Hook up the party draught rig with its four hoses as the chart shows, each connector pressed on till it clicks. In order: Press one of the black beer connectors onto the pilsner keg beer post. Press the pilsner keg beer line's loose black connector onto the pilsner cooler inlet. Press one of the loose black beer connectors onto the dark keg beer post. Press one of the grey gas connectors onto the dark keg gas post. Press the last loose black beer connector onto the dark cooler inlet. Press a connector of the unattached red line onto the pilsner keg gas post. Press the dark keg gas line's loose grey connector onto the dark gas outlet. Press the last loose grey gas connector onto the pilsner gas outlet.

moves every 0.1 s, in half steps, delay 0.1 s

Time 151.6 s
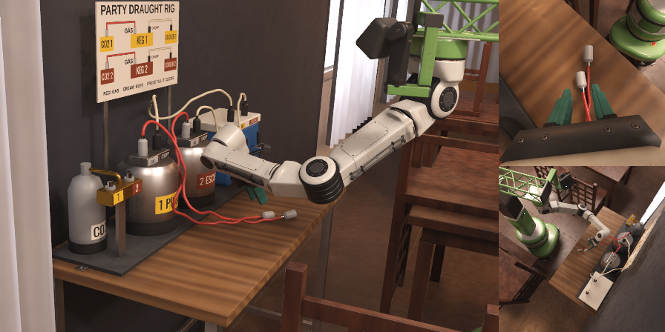C517 R517656674543585530558500418038e552613600

hold
hold
hold
R516516517
R532530534
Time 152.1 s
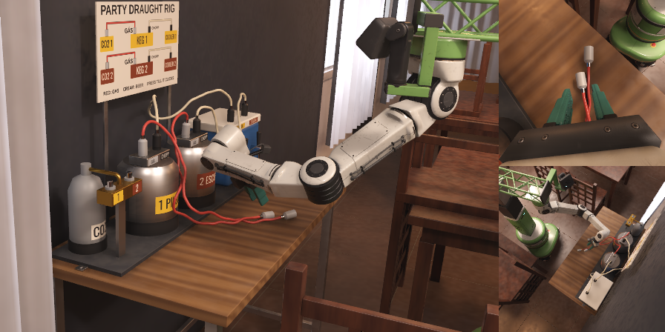C517 R517656674543585530558499419038e552613600

R534538536502500501500
R522536525
R510534515e507512506
R502528509
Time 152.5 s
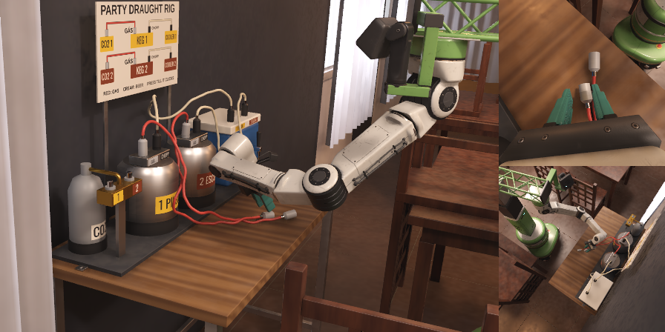C517 R524665681543585531558500418038e555619603

R493514511
R489504516
R487500519
R487500517
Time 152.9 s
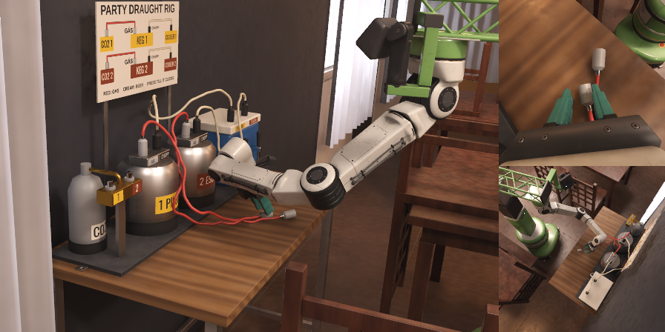C517 R522667684543585531558500418038e553618606

R491500510
hold
hold
hold
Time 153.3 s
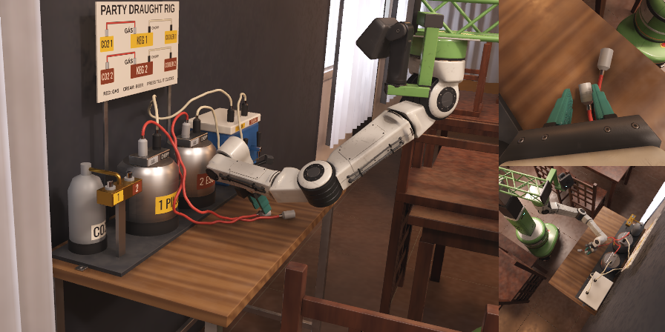C517 R520667685543585531558500419038e552618608

hold
hold
R516498511
R530500519
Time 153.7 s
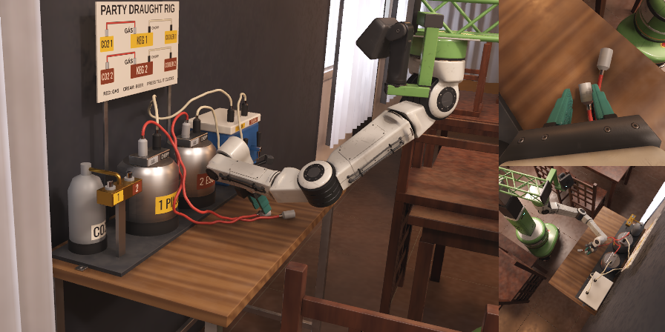C517 R522667686543585531558500419038e553618608

R532506521
R523512515
R511516507
R498518499
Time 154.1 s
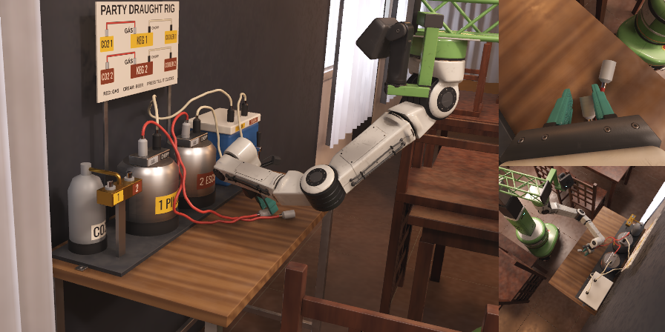C517 R526669689543585531558500419038e555621608

R486512490
R479504484
R476500481
R478500484
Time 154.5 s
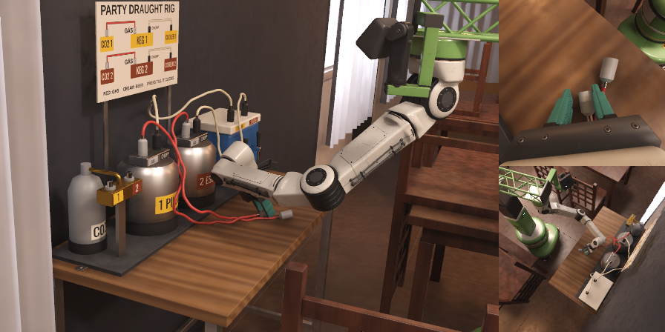C517 R523671687543585531558500419038e555620609

R486500490
hold
hold
R500500500500500500462
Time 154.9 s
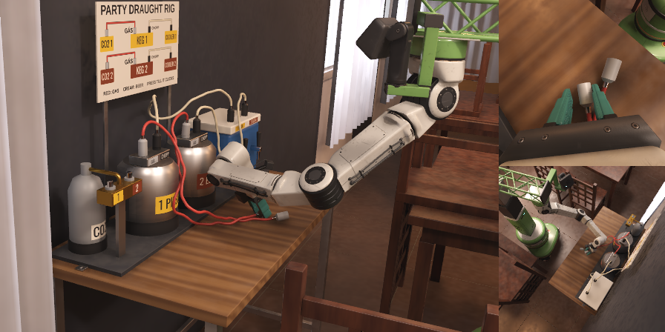C517 R521671685543585531558500419038e554619608

hold
hold
hold
hold
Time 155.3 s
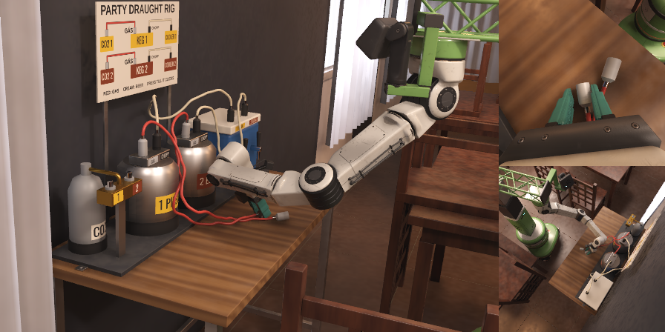C517 R521671685543585531558500419026e554619608

hold
hold
hold
hold
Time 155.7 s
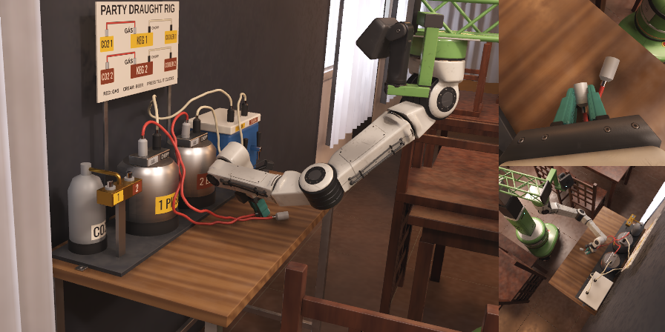C517 R521671685543585531558500419024e554619608

hold
R500484500499500502500
R499466498499502504500e491484487
R494448484497504512500e488472474
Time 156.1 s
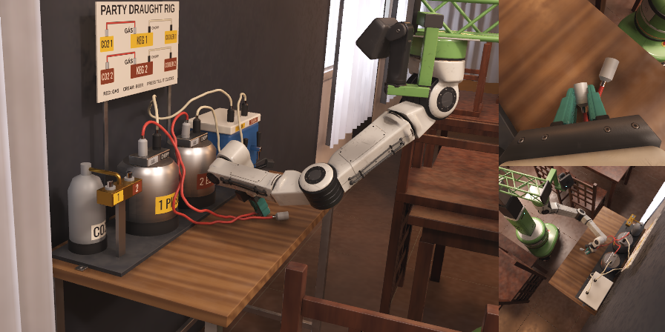C517 R521668685542586530558501418024e553618607

R487438463495506517500
R477442434493510525500
R467454406492512531500
R462462388489512534500e521462416
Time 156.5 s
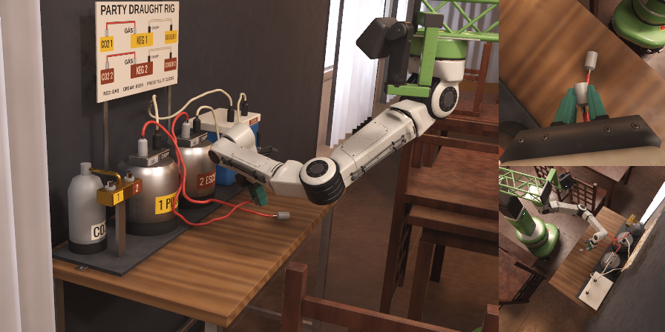C517 R517657675531592525553506415024e552613600

R458464381488514538500e528458412
R458464379488514538500e535460416
R460464381490514537500e542464420
R458464381490514539500e550466422
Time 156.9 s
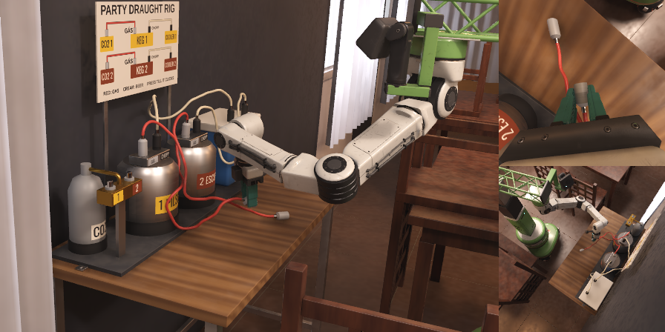C517 R507649647503599515540513409023e561603578

R456462378488514538500e555468426
R457460383488514538500e560472433
R453458390490514539500e557474443
R440450407490514539500e543472458
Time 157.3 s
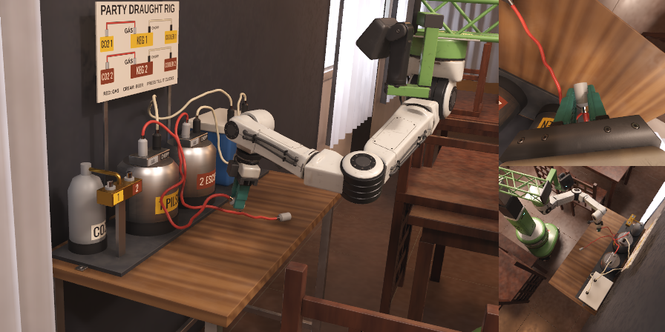C517 R498641623477597509526515405023e573597564

R426440422488512536500e524472471
R411432439490512539500e504470485
R400426448490514539500e494470490
R397422453489514541500e489472495
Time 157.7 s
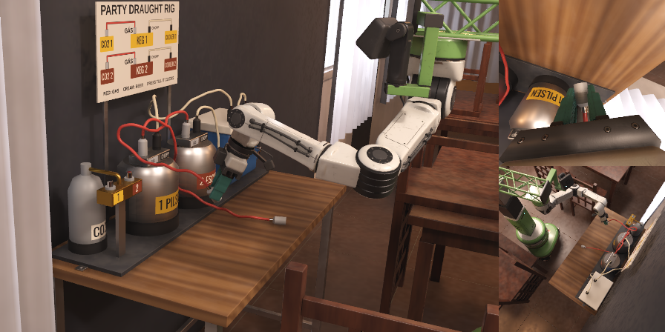C517 R480627609452588505513513402023e575591560

R396424462490514539500e485480502
R391432475489514541500e474484512
R385440489489514541500e463488521
R382452505491512539500e457496530
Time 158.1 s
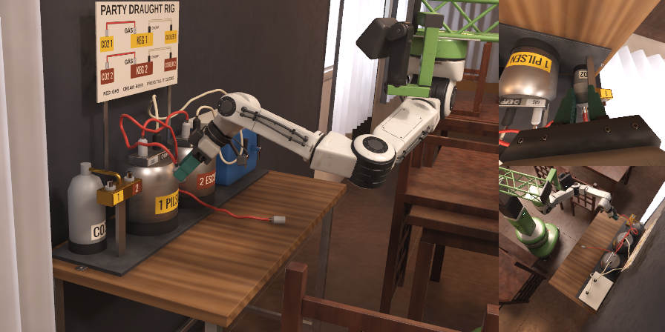C517 R460614603433574505501508400023e571587560

R388466515492512535500e450500538
R402486519492510529500
R419502515494506521500
R443510511498504514500
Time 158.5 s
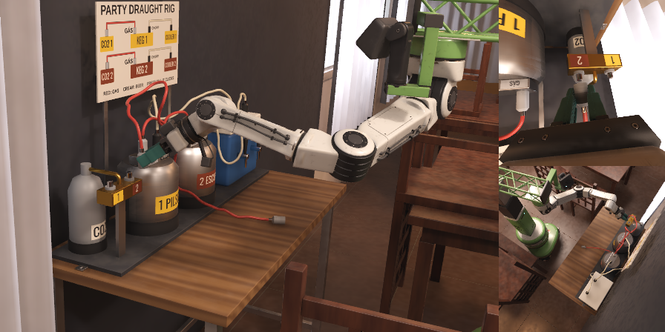C517 R436609605418556507492500400023e560587570

R465512507500502508500
R484508504
hold
hold
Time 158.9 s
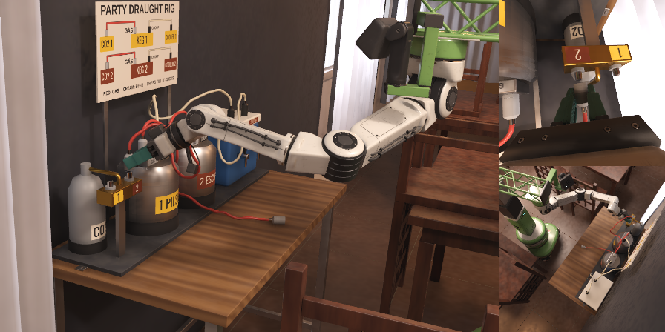C517 R431610606416553508491500400023e558589572

hold
hold
R500500500
hold
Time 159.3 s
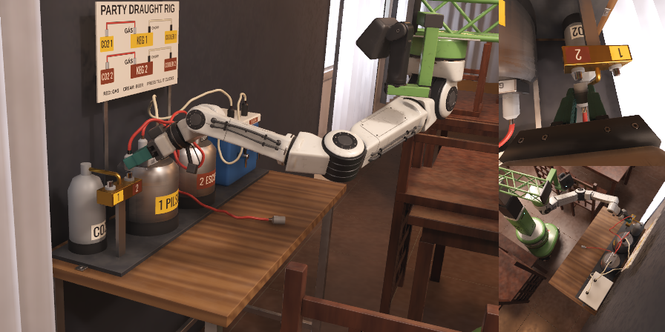C517 R431611606416553508491500400023e558589573

hold
hold
hold
hold
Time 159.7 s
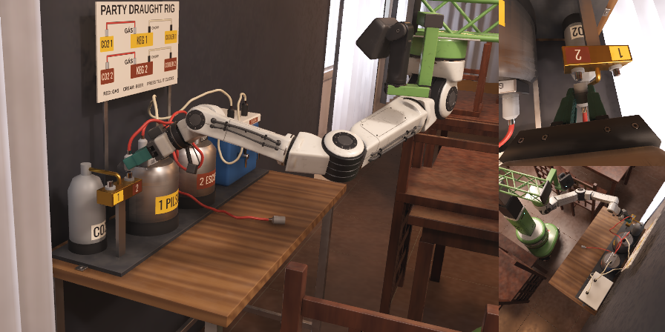C517 R431611606416553508491500400023e558589573

hold
hold
hold
hold
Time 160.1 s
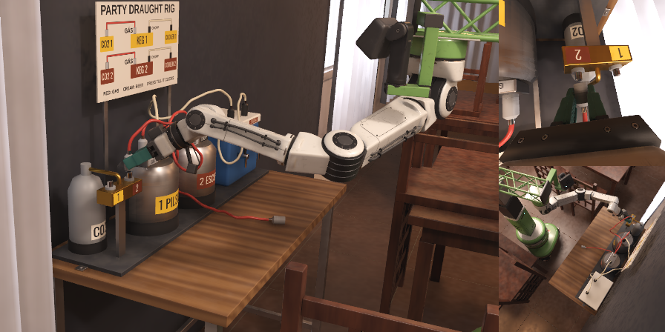C517 R431611606416553508491500400023e558589573

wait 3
R500500500
R501504502
R501510502
R502512501
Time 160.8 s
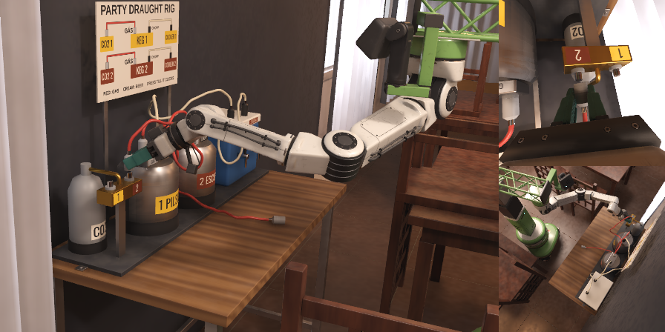C517 R431611607416553508491500400023e558589573

R500512500
R500510500
R502508501
R504508501
